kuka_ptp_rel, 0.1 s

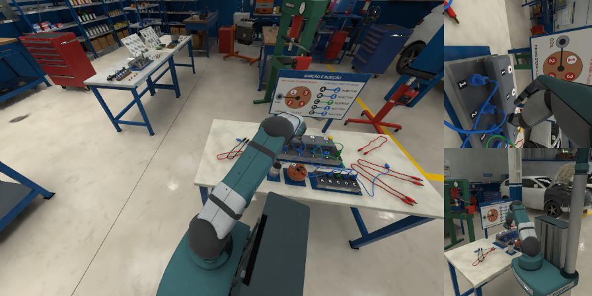R joints 105 55 70 4 -55, -160 -737 970, -58 -25 -78, 43 -90 -3, 12, tips 15 28 125, 15 66 126, 7 44 72. Torso joints 673. Base. Head -65 46. Camera -26 100 1626, 29 -62 -72, -90 -43 0

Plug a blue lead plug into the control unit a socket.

PTP_REL {A1 -0.11, A2 -0.65, A3 0.70, A4 0.32, A5 -0.20}
GRIP(10.9)
SET_thumb({thumb_x -0.2, thumb_y 0.9, thumb_z -0.1})
SET_index({index_x 0.0, index_y -1.0, index_z 0.3})
